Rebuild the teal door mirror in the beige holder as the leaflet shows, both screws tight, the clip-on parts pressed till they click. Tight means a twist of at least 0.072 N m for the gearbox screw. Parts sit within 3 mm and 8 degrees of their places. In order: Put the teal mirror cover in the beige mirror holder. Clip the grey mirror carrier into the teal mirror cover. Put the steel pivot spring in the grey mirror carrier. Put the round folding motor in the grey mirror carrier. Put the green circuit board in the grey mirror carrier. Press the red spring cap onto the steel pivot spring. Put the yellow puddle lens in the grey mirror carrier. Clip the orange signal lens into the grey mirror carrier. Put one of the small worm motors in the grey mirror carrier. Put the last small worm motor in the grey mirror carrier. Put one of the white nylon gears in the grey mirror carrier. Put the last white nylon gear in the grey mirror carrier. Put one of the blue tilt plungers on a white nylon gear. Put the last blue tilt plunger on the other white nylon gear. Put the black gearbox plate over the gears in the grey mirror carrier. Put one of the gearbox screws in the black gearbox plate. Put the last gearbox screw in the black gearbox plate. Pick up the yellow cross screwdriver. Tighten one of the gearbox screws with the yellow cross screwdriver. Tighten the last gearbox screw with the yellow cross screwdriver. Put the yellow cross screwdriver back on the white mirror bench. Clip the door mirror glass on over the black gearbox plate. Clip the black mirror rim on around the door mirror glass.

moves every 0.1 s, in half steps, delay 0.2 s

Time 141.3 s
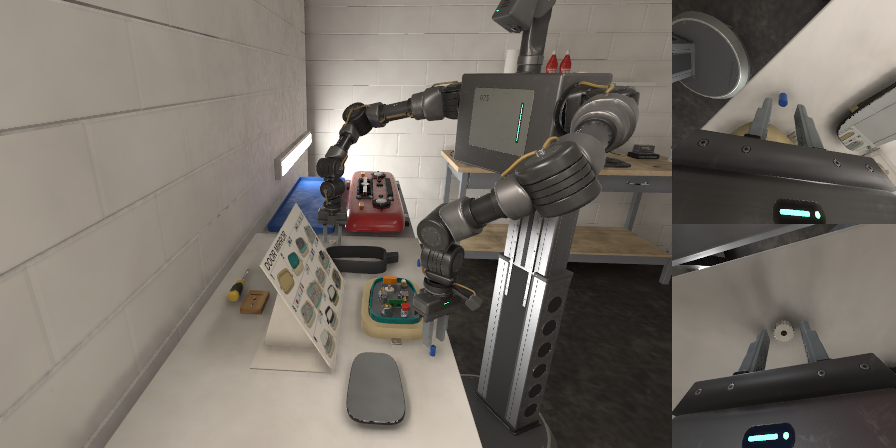C520 R494653610500600500600500493043e519538644 L554645444500600500415500447032e587538408

hold
R500500500500500500460
R500500500500500500460
R500500500500500500460
R502500498500500500465
hold
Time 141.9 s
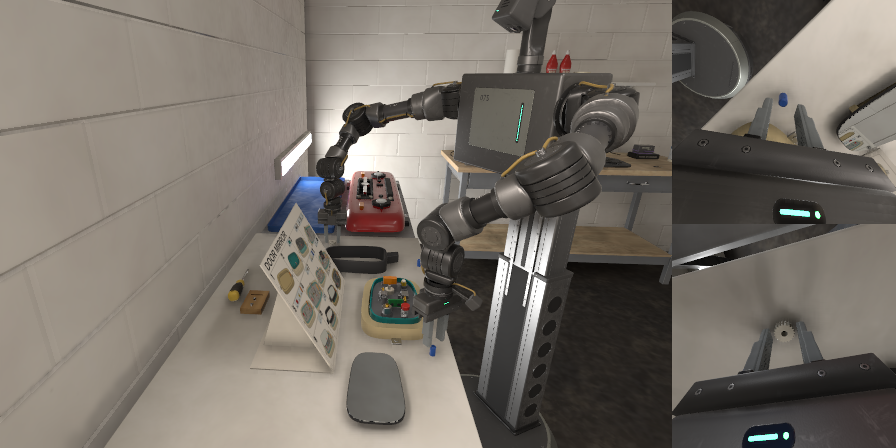C520 R494653610500600500600500493028e519538644 L554645444500600500415500447032e587538408

hold
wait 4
R501478496500498500500
R505456485500494500500
R516434456500480500500
R528432424500466498500e478462474
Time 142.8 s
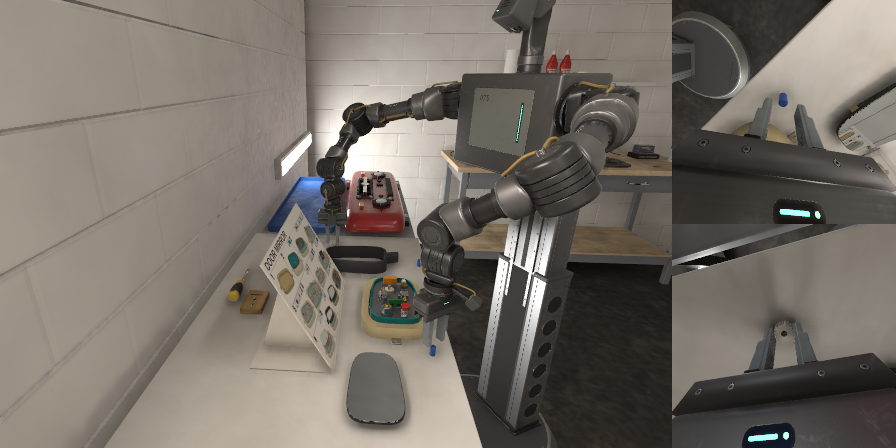C520 R495652609500600500600500493025e519538644 L554645444500600500415500447032e587538408

R537442397500454498500e467470447
R543456380500448498500e461476428
R546472372500444500500e460492409
R546482372500444500500e462496399
R548488371500444500500
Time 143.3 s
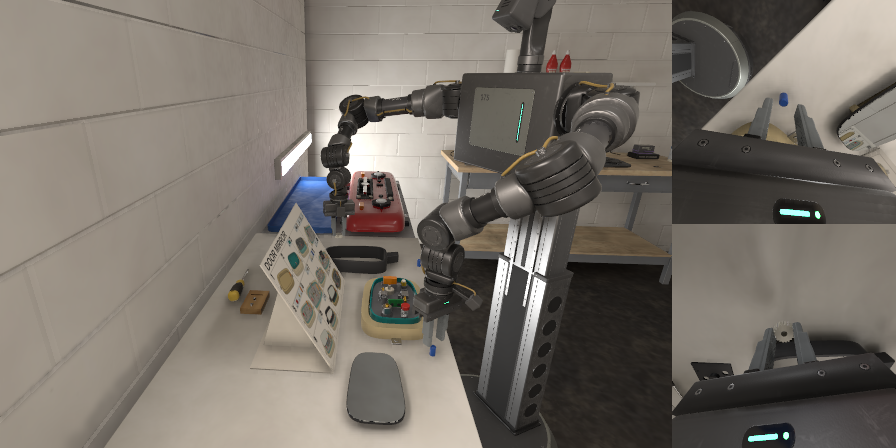C520 R501638591500600500598500521025e514530637 L554645444500600500415500447032e587538408

R548490373500444500500
R548488373500444500500
R548490373498442500500e486496369
R548490373500444500500e494496369
R546490372500444500500e503494364
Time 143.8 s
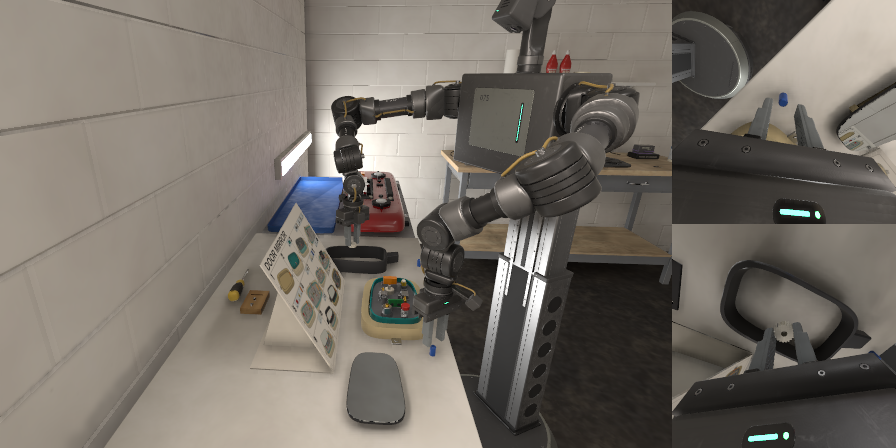C520 R512635560500600500577500563025e507531610 L554645444500600500415500447032e587538408

R548490373500444498500
R548490373498442500500
R548490373498444500500
R548490373500444500500
R548492371500442500500
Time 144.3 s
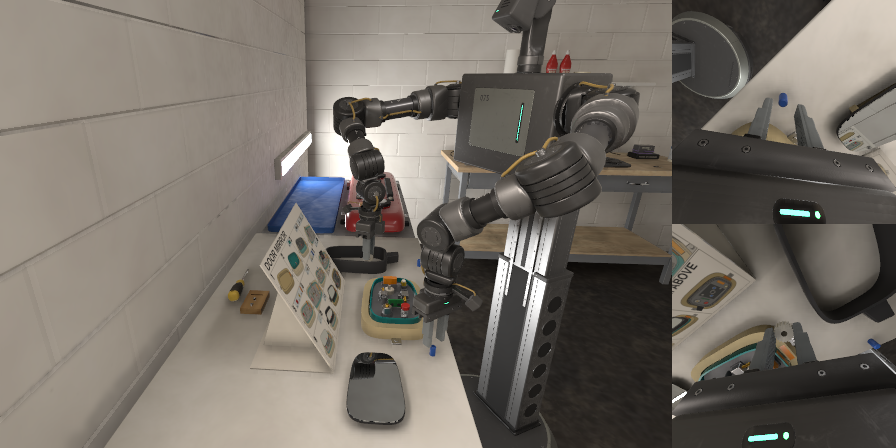C520 R524632530500600500540500592025e508530578 L554645443500600500415500447032e587538408

R548496373500444500500e558492376
R548504375498444500500e565498382
R542512386498450502500e569504393
R532522416498462502500
R520528449498476502500
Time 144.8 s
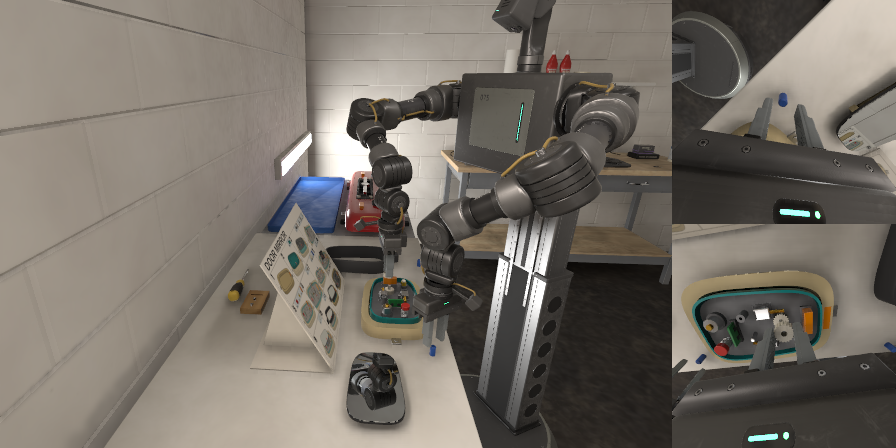C520 R535631499501600501493499600025e520529548 L554645443500600500415500447032e587538408

R508522477
R501510494500496500500
hold
hold
hold
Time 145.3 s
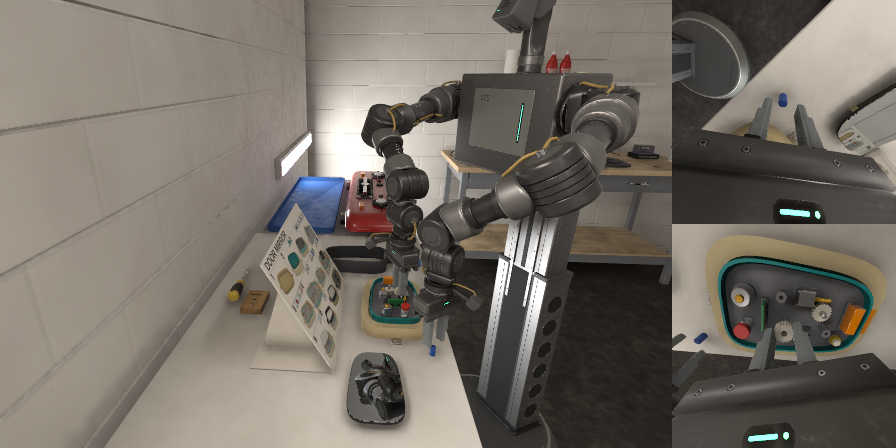C520 R540636487500600500474500597025e529532536 L554645443500600500415500447032e587538408

R500502500
R502506500
R502508500
R502510500
R500512500
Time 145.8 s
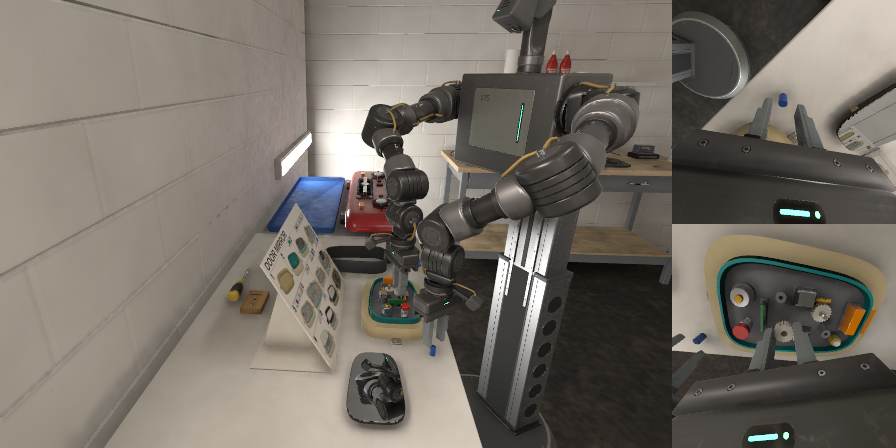C520 R540636487500600500474500597025e529533536 L554645443500600500415500447032e587538408

R500514502
R500514502
R500512502e501518504
R500512500
R500512500
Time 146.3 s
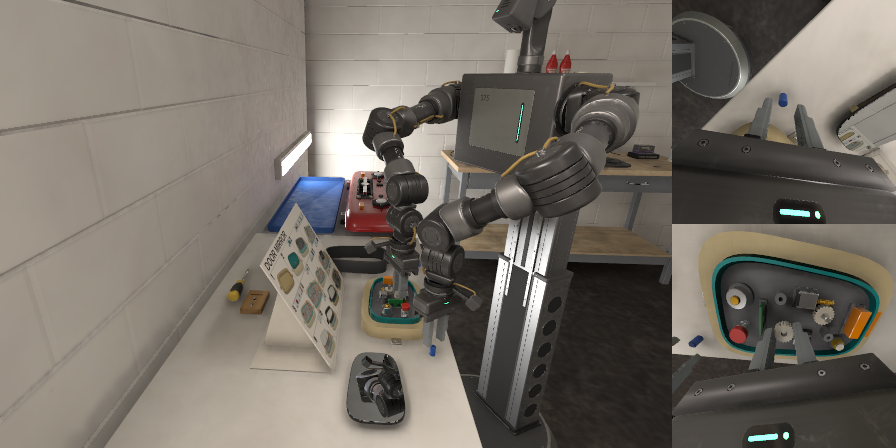C520 R540639487500600500474500597025e530535536 L554645443500600500415500447032e587538408

R502512500
R500512500
R500510500
hold
hold
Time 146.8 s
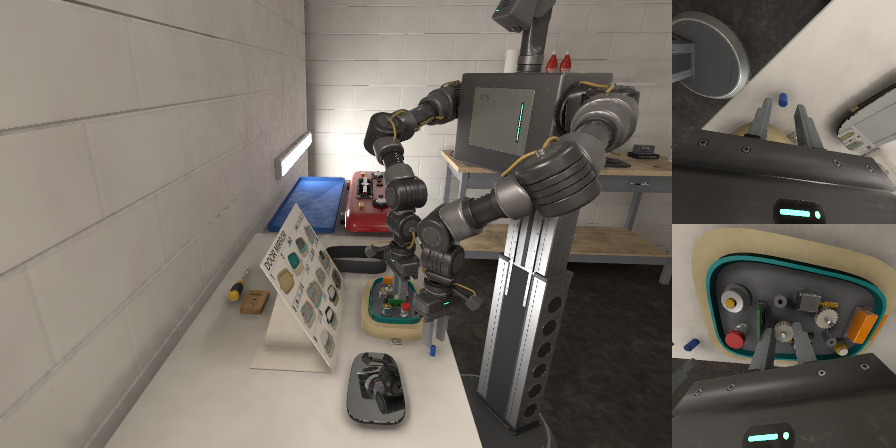C520 R540642487500600500474500597025e531538536 L554645443500600500415500447032e587538408

R502500502
hold
hold
L502510500
L504518501
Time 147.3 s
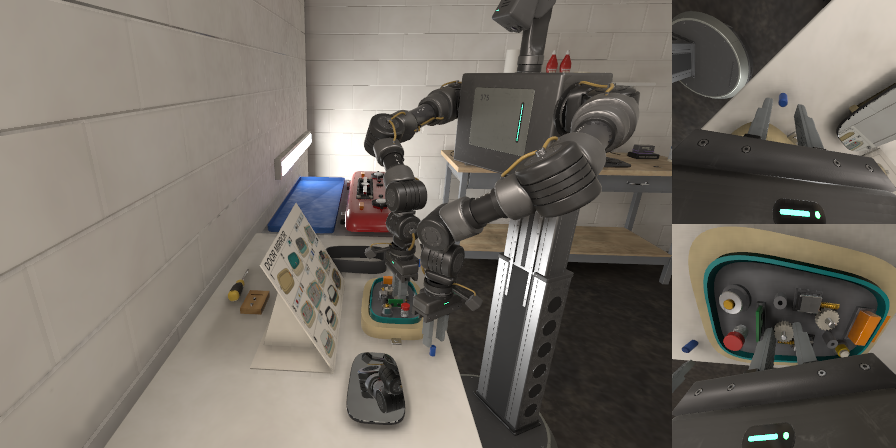C520 R540643487500600500474500597025e531539536 L554645443500600500415500447032e587538408

L504526501
L502526502
L502520502
hold
L500502500
